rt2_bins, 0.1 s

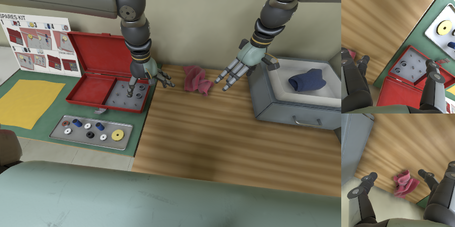R 566 -226 198, 1 0 -100, -59 81 -1, 95, tips 0 -59 146, 23 103 129, 0 54 147, -23 103 129. L 486 142 170, -1 1 -100, -45 89 1, 126, tips 0 75 145, 23 -102 129, 0 -74 146, -23 -102 130. Base. Camera 124 7 585, 52 6 -85, 11 -99 0

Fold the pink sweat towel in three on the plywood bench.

0 130 132 124 130 128 122 94 128 129 128 128 128 128 128 125 128 128 128 128 128 128 128 128 128 128 0 128 128 128 128 128 128 128 128 128 128 128 128 128 128 128
